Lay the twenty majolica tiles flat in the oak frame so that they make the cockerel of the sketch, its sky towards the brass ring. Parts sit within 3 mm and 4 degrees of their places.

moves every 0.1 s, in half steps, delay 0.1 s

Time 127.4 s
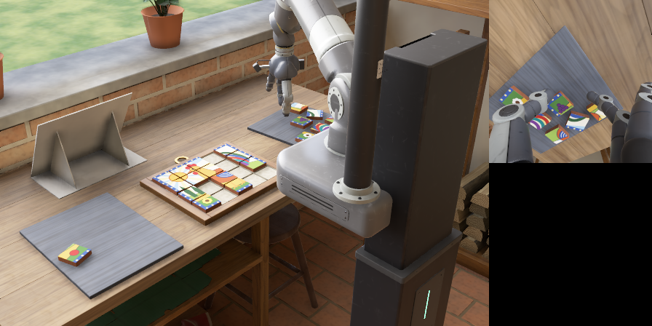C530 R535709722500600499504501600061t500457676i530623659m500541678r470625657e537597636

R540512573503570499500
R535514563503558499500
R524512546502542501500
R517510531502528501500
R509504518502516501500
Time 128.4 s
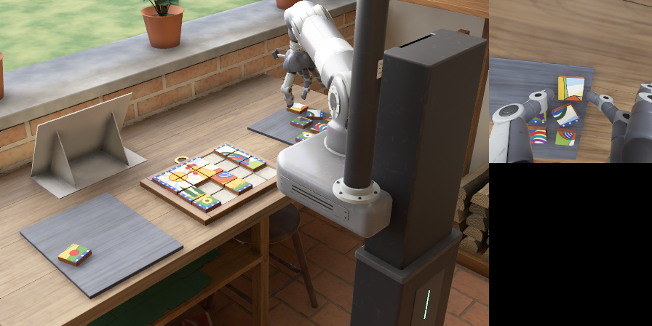C530 R545713740500600500562500579061t500457676i530623659m500541678r470625657e547622643

hold
R502512501
R504526501500502500500
R502530501
R500524500t500504500i500502498m500496500
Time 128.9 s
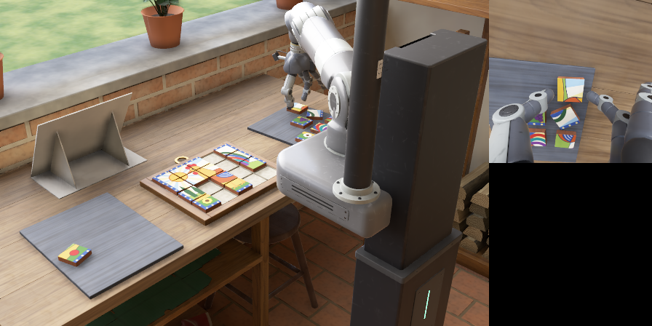C530 R546715740500600500562500578061t500457676i530623659m500541678r470625657e547624644

R499514502t500505500m500495500
R500510500t500505500m500495500
Rt500505500m500495500
Rt500499500m500495500
Rt500501500m500499500
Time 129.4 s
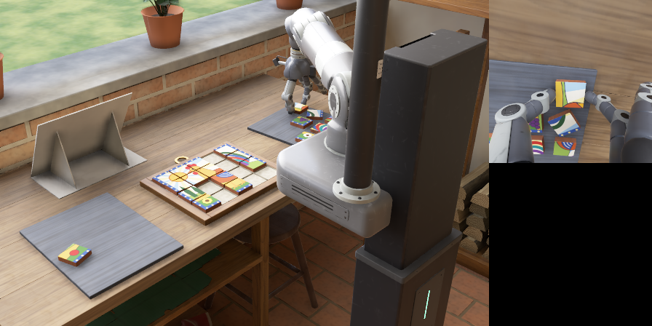C530 R546719740500600500562500578053t500461676i530622660m500537678r470625657e548627644

Rt500503499i500502498m500494498r500498502
R498500499t500507499i500499501m500490498r500495504
R498490499t500509498i500494505m500488497r500493506
R500476500i500492506r500492506
R498462495500498500500i500491506m500488498r500492506
R493456485500496500500i500493505r500492506
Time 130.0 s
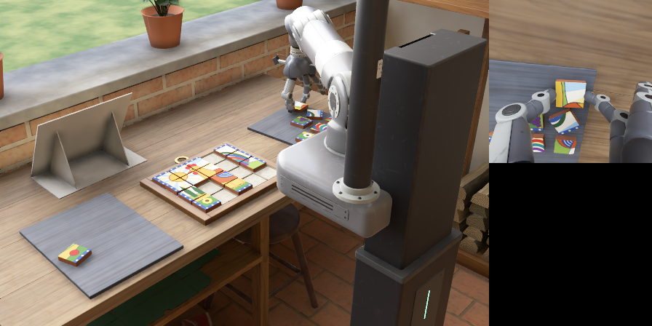C530 R546716740500600500562500578050t500462676i530614666m500535678r470617663e547623644

R484464467500490500500i500492505r500492505
R477476450501484498500i500492505r500492505
R469486436499480497500r500492505e447416465
R462492426498478499500i500494503r500492505e450420460
R459498416498474499500r500492504e461418455
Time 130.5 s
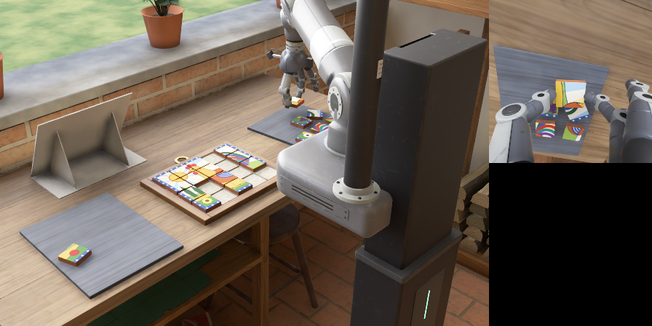C530 R540709730500600501553500585050t500462676i530604672m500535678r470606670e537603638

R455498404498470499500i500496502m500488497r500491504
R448498391498468499500i500496502r500493503
R444498386498466499500
R444500386498466499500
R444500386498466499500i500497501
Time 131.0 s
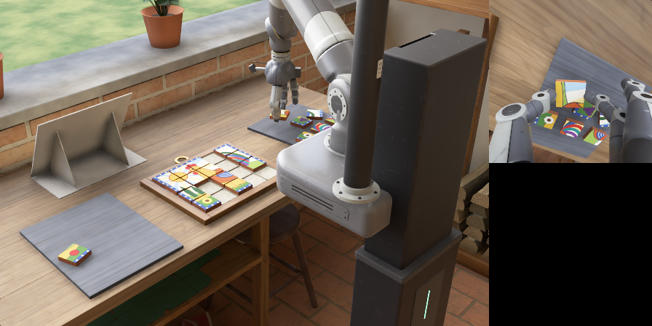C530 R525709699500600501523499597050t500462676i530598675m500535678r470595676e526576620

R444500386498464499500
R444498386498464499500
R444500386498466499500
R444500386498466499500
R444500386498466499500
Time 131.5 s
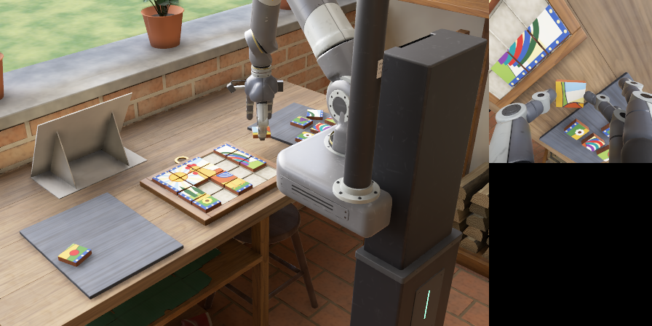C530 R509709668499600501489499599050t500462676i530595676m500535678r470595676e522562604

R444500386498466499500
R446500386498466499500
R443500388498464499500
R443500388498466499500
R445504390498468499500
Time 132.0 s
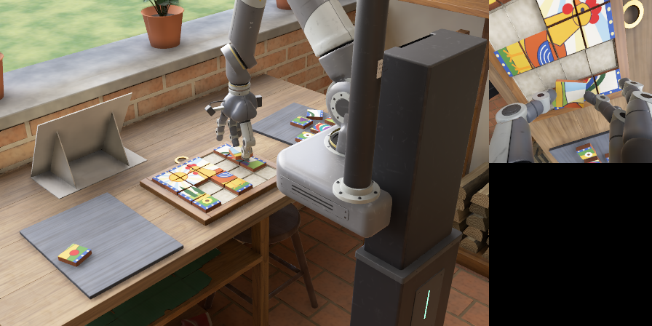C530 R495709639500600501459499591050t500462676i530595676m500535678r470595676e519556592

R450510394498468499500
R456514407498470499500
R461514421498476499500
R471514442500482500500
R479512461500488500500
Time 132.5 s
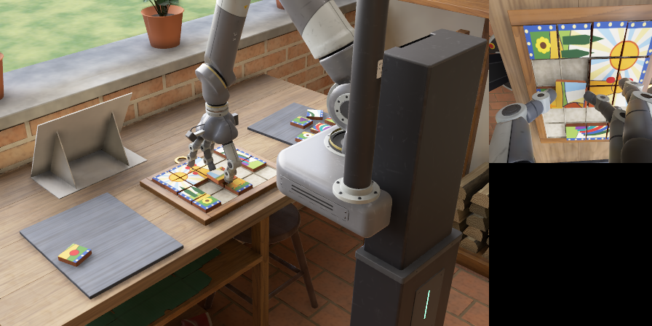C530 R482712612500600500435500576050t500462676i530595676m500535678r470595676e512554580

R489508477497494501500
R495502490497496501500
hold
R500500500500500500500
R500500500
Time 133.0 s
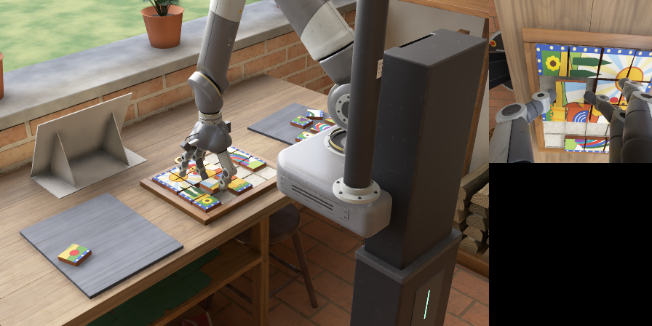C530 R478714606500600500430500571050t500462676i530595676m500535678r470595676e510555578

hold
hold
R501506498
R501514498500502500500
R500516500
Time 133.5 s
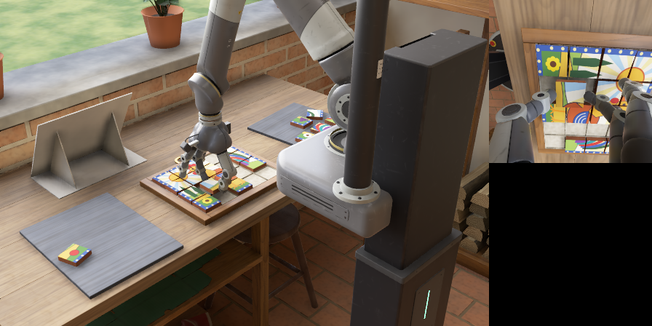C530 R478715606500600500430500571050t500462676i530595676m500535678r470595676e510555578

R500512500t500506499m500491498
R502508501t500502500m500497500
R502506501502500501500t500499500m500501500
R500500500509500510500t500498500m500502500
R500494500518500517500t500497500m500503500
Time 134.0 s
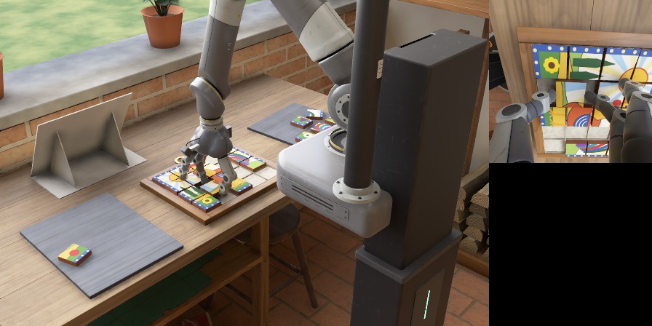C530 R478717606496600504430494572053t500460676i530595676m500537678r470595676e509556579

R496492507513500513500t500497500
R487496514t500498500i500508496m500503500r500509496
R480500521i500516491r500515492
R481500519r500514492
R490500511i500510494r500510494
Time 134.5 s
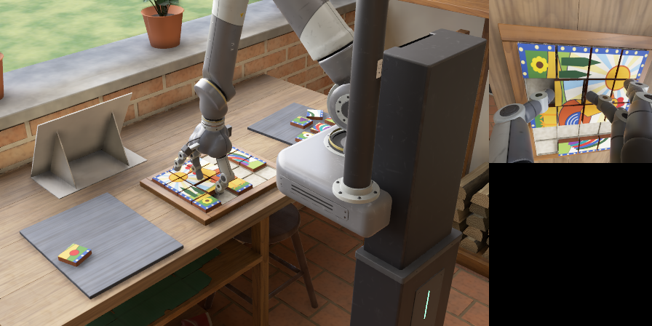C530 R475716610490599510431486571059t500458676i530608669m500540678r470607670e509556578

R494500506502500501500
Ri500503498r500504498
hold
Ri500502499
Rt500501500
R500498500
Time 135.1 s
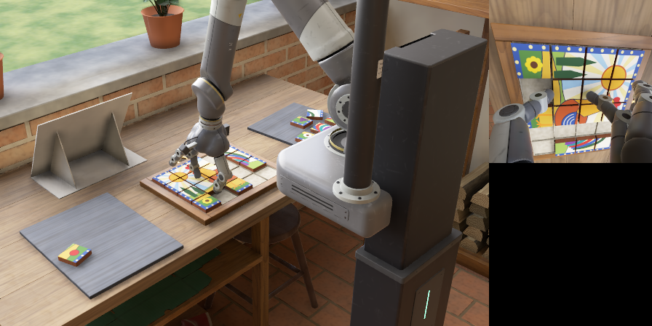C530 R474716610490599510431486571060t500457676i530614666m500540678r470613666e509556578

R503490499t500502500
R505480498498500499500t500501500m500501500
R508474503495504496500t500499500i500502498r500503498
R510474514494510494500i500506495r500507495
R525480538492522493500i500508493r500508493
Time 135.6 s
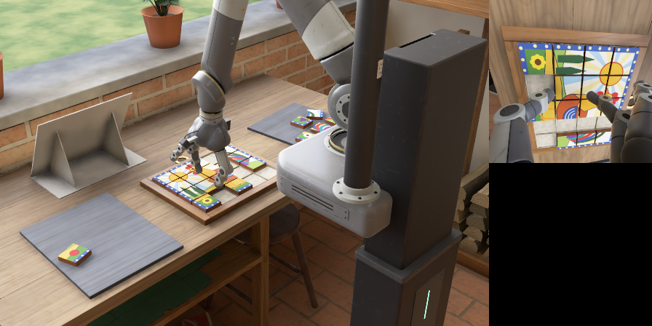C530 R475711611492599508432488573060t500458676i530615665m500541678r470615665e511554577

R544486564490538492500i500508494r500507494
R561492588488552492500r500505496
R572498603489562494500i500503498
R579502609494566498500r500501499
R581500610498566499500e509520548
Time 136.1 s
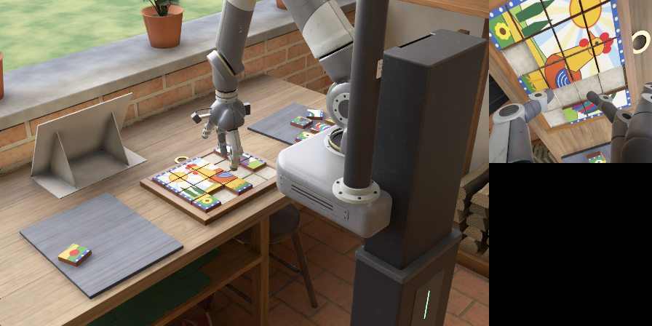C530 R493709635500600500478500597061t500457676i530624657m500541678r470624657e516556588

R579500608500566500500r500501499
R577500609500566500500r500504496
R581500610500566500500
R581500608503566499500r500504497
R579500608503566499500
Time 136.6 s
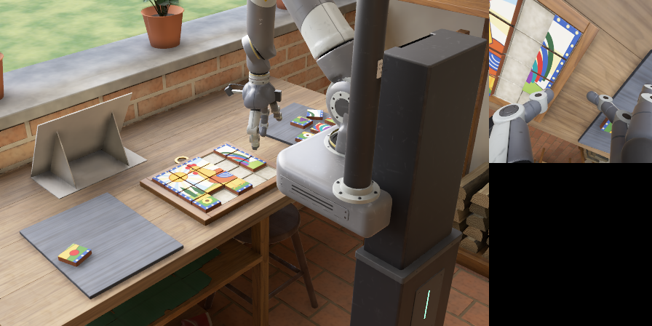C530 R516709666500600499541501591061t500457676i530624657m500541678r470623659e519564603

R577500609502564501500r500502498
R579500609502564501500
R579500609502566501500
R579500608503566499500
R577502607503564499500
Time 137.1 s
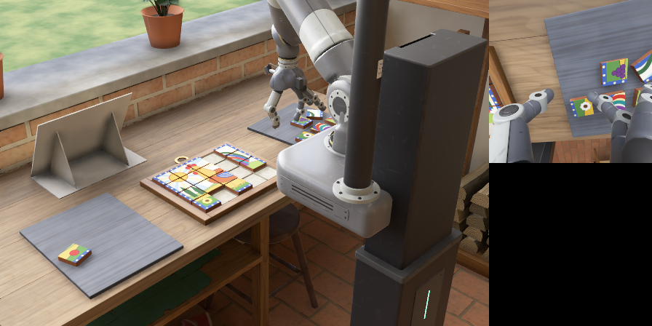C530 R535709693500600499585501553061t500457676i530624657m500541678r470625657e521575616

R576504604502562501500
R572508599502560501500
R563512587502552501500
R551512573502542501500
R537510553503532499500
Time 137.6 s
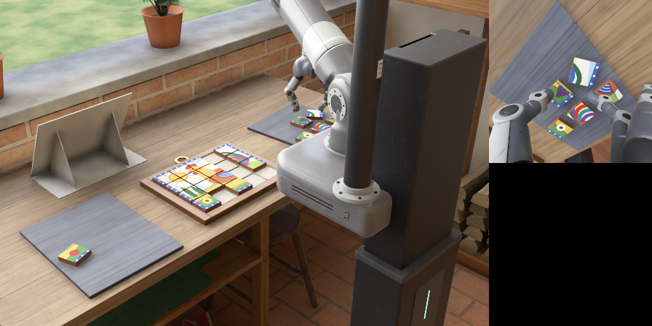C530 R555711719500600499600500500061t500457676i530624657m500541678r470625657e530597633

R526508534503522499500
R512506519502510501500
R508502509502504501500
R501500503
hold
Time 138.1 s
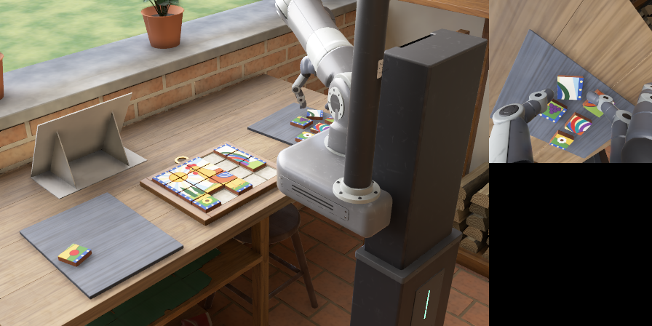C530 R560712726500600499599500485061t500457676i530624657m500541678r470625657e536606638

hold
R500500500
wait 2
R500512500
R500526500
R500530500
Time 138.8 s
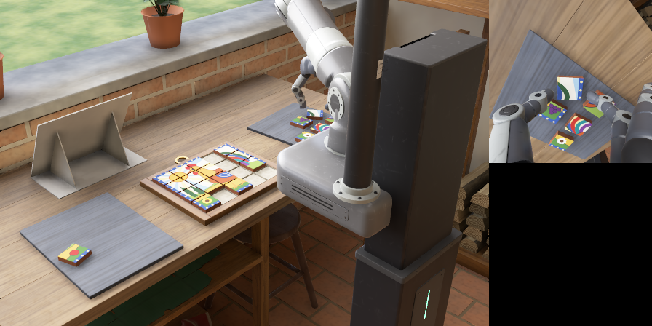C530 R560713726500600500599500485061t500457676i530624657m500541678r470625657e536607638

R500524500t500504500m500496500
R500516500t500505500m500495500
R500510500t500505500m500495500
Rt500505500m500495500
Rt500499500m500495500
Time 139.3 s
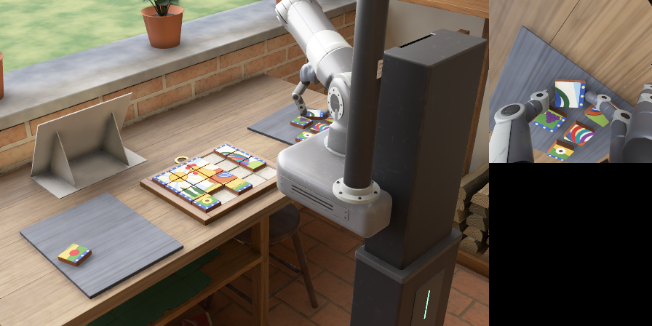C530 R560719726500600500599500485054t500460676i530624657m500537678r470625657e537610639

Rt500501500m500499500
Rt500503499i500499500m500495499r500498502
R498500499t500507499i500496503m500490498r500493506
R498490499t500509498i500492506m500487497
R498476499i500492506r500493506
R495462496502496501500t500509498i500495504m500488497r500492506
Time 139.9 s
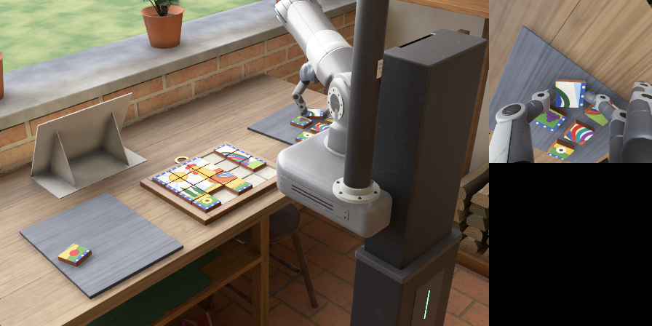C530 R560718726500600500599500485050t500462676i530614666m500535678r470619662e536609639

R487456487500488500500i500498502r500492506
R464462469500470500500r500492506
R442476448500452500500i500499500r500492505
R421488428498434499500
R408494416499422497500i500497502r500497502
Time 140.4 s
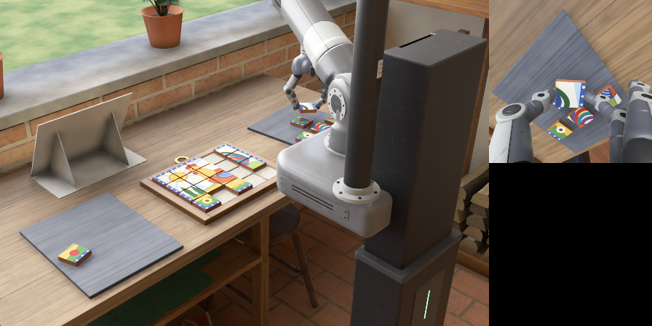C530 R548709715499600500598500522050t500462676i530608670m500535678r470606671e528593631

R403498412501418498500i500494504r500495502
R400500409498416499500e464442445
R402500409498416499500i500497501r500497502
R402500409498416499500r500495502
R402498409498416499500i500499500
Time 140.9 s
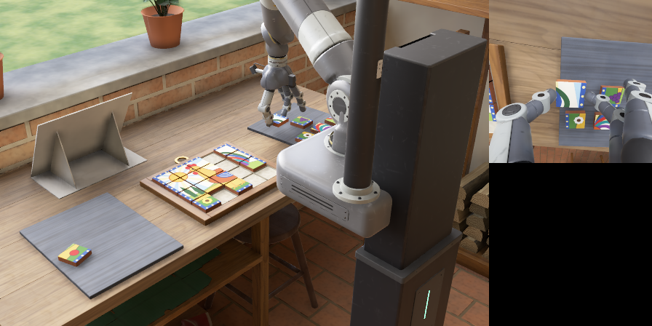C530 R523709693500600501558499582050t500462676i530602673m500535678r470602673e520578618

R401498411498416499500i500496502r500497501
R401500411498418499500i500494503r500497501
R401502411498418499500
R405506413498420499500
R412510417498426499500i500497501
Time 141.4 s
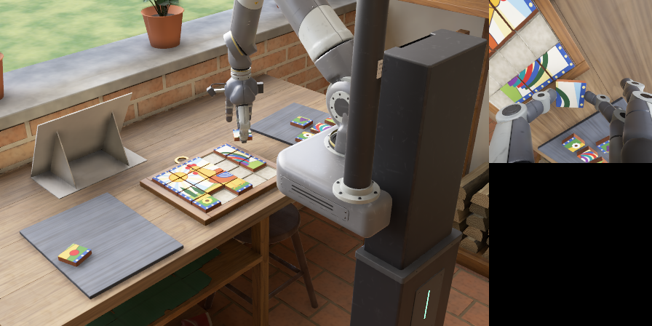C530 R495709668500600501480499598050t500462676i530597675m500535678r470595676e516568605

R423514429498434499500
R435514442498446499500
R452514456497460501500
R468512470499474502500
R484506484500486500500
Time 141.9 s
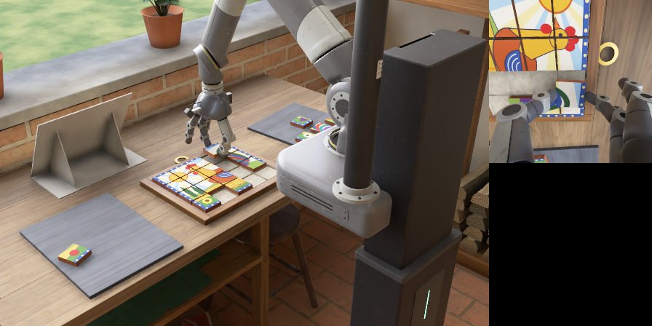C530 R477713652500600500433500574050t500462676i530595676m500535678r470595676e511567600

R492502493500494500500
R496500499499498502500
hold
hold
hold
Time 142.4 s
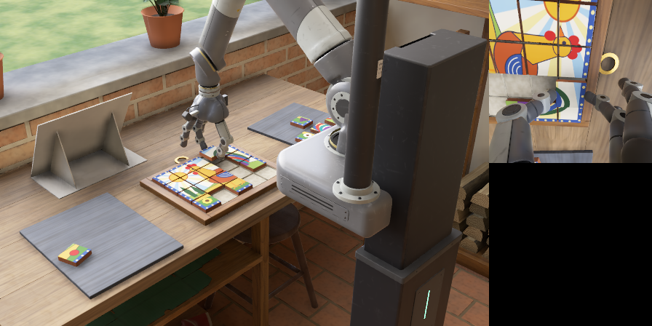C530 R475714651500600500429500571050t500462676i530595676m500535678r470595676e510567600

hold
R503506499
R504512499500502500500
R503514499
R500512500t500506499m500491498
R500508500t500502500m500497500
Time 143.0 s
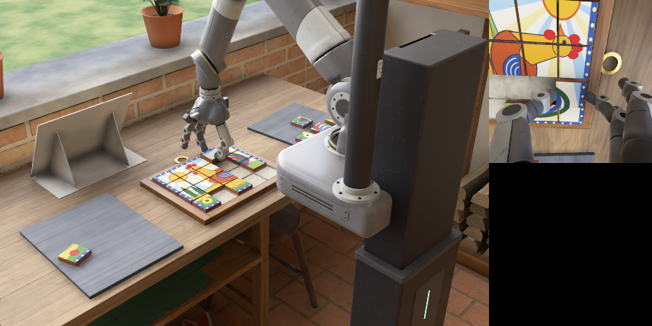C530 R476716650500600500430500571050t500462676i530595676m500535678r470595676e509569601

R500504500t500499500m500501500
R496502505t500498500m500502500
R490500509t500497500m500504500
R490500509
R494500506t500498500
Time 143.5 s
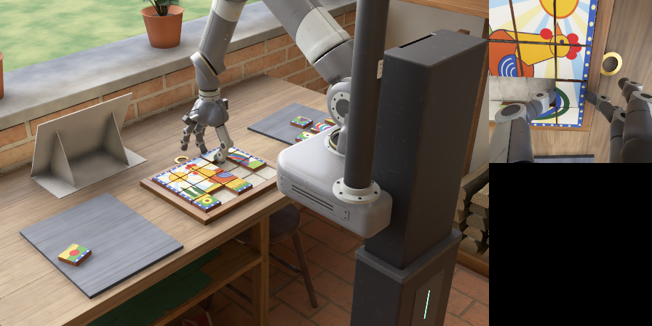C530 R475717651500600500430500571054t500460676i530595676m500537678r470595676e509570601

Ri500502499r500502499
hold
hold
R503490499
R505478498t500500499m500502500
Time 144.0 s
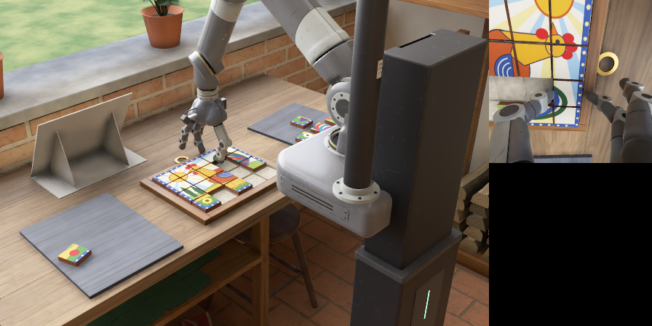C530 R474717652500600500430500571059t500457676i530596676m500540678r470597675e509570601

R508470501500504500500i500508496r500508496
R514468509501508498500t500499500i500516491r500518490
R535474529501520498500i500517490r500520488
R556482547500532500500i500516489r500517488
R579490565499544502500i500513490r500511491
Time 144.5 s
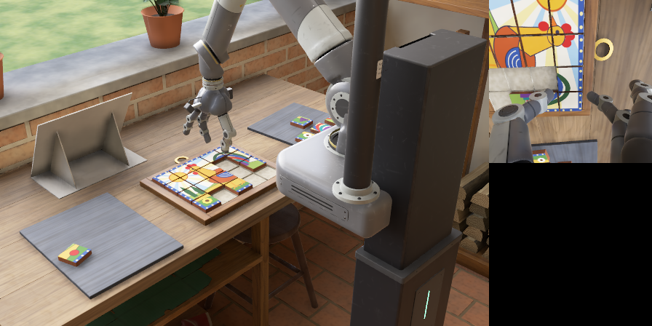C530 R480710656500600501439500579061t500457676i530612667m500541678r470615665e512566599

R590496577497552501500i500510492r500507494
R597500582498556499500i500507495r500504496
R599502582500558500500r500503498
R597500582502556501500
R597500582500556500500e519528538
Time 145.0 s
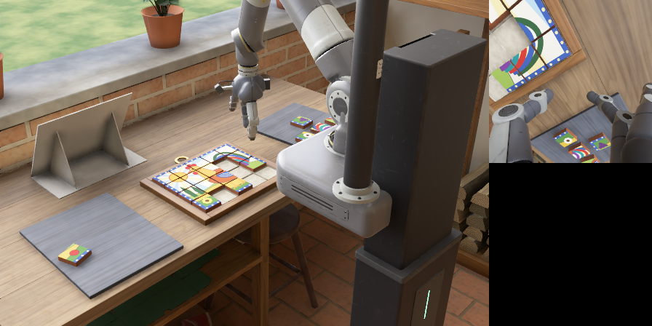C530 R509709680500600500491500600062t500456676i530625657m500541678r470625656e521570611

R599500582500556500500
R597502582501556498500
R594504579503554499500
R589508575502552501500
R577510565502546501500
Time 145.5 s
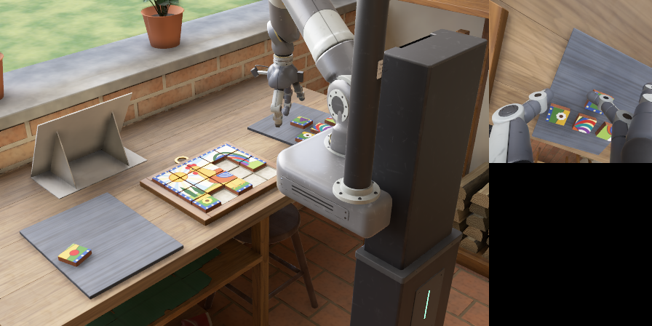C530 R533710700500600500539500592062t500456676i530625657m500541678r470625657e526578621

R566512554502536501500
R546510539502526501500
R531508526503518499500
R516506514501510498500
R508504507
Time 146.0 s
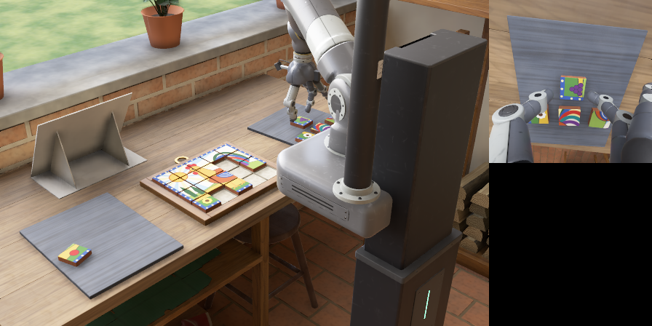C530 R547712711500600500564500577062t500456676i530625657m500541678r470625657e533589630

hold
R500498500502500501500
hold
hold
hold
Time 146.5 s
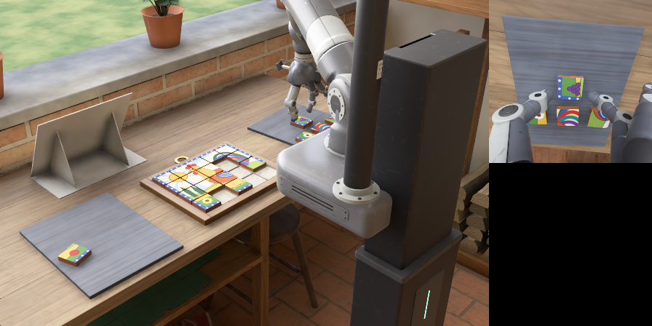C530 R547712712500600500564500577062t500456676i530625657m500541678r470625657e533589630

R500514500
R500526500500502500500
R500530500
R500524500t500504500m500496500
R501516498t500505500m500495500
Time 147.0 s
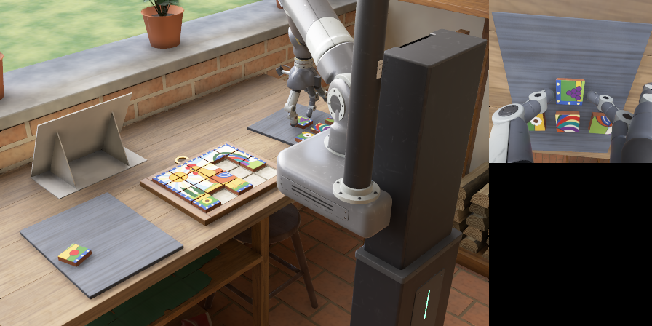C530 R547718712500600500565500576061t500456676i530625657m500541678r470625657e533592632

R500508500m500495500
Rt500505500m500495500
R498502499t500499500m500495500
Rt500499500m500495500
Rt500502500m500496499r500499501
R498500499t500506499i500497503m500491498r500496503
R499490497t500509499i500492506m500487497r500492507
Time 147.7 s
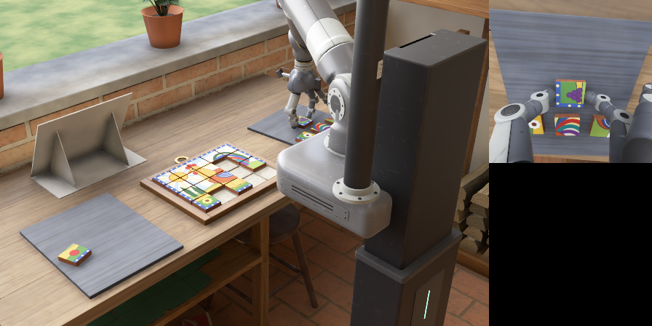C530 R547719712500600500565500576052t500460676i530624657m500536678r470624657e533593632

R499476497500498500500i500492506r500492506
R498462493500496500500t500509498i500492506r500492506
R495456484500492500500i500492506m500488497r500492506
R488464460500480500500i500492505r500492505
R480476434498468499500i500492505r500492505
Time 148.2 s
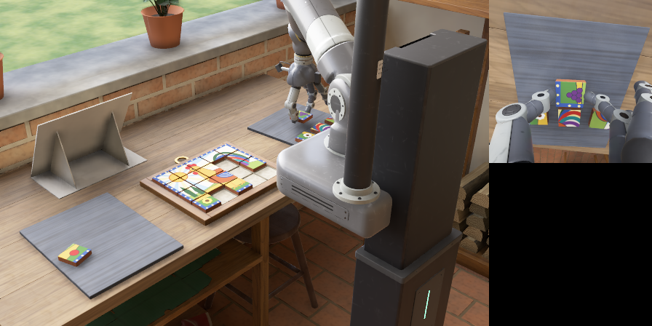C530 R547712710500600501562500579050t500462676i530614666m500535678r470614666e533587629

R472488408498456499500i500492505r500492505
R467496393498448499500i500492505r500492505
R465498386498444499500i500492505r500492504
R464498384498444499500i500493504
R464500384498444499500
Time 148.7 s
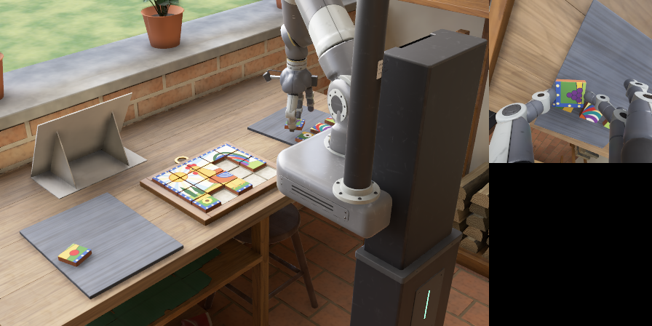C530 R539709685500600501523499597050t500462676i530601673m500535678r470601674e532569616

R464500384498444499500r500496502
R464500384498444499500
R464502384498444499500
R466506389498446499500
R468510396498448499500
